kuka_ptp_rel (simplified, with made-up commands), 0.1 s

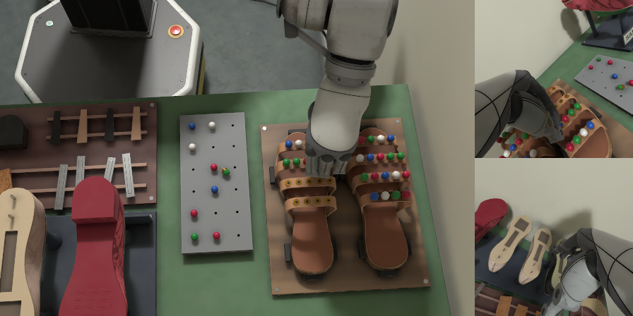R joints 87 30 -58 91 -125 95 -108, 630 56 301, 0 0 -100, 100 0 0, 104, tips 9 -10 133, 25 112 135, 7 113 135, -11 113 131. L joints -1 55 7 107 55 -63 3, 554 562 79, 7 -1 -100, -99 12 -7, 0, tips 19 -44 122, 20 -58 124, 7 -47 80, -11 -44 71. Torso joints 746. Base. Camera 862 483 839, -37 -5 -93, -9 100 -2

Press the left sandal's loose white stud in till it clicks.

L: PTP_REL {A1 -0.21, A2 0.15, A3 0.25, A4 -0.75, A5 0.60, A6 0.42, A7 -0.90}
L: SET_thumb({thumb_x 0.2, thumb_y -3.5, thumb_z -0.9})
L: SET_index({index_x 0.3, index_y 3.6, index_z -0.9})
L: SET_ring({ring_x 0.0, ring_y 0.0, ring_z -1.1})
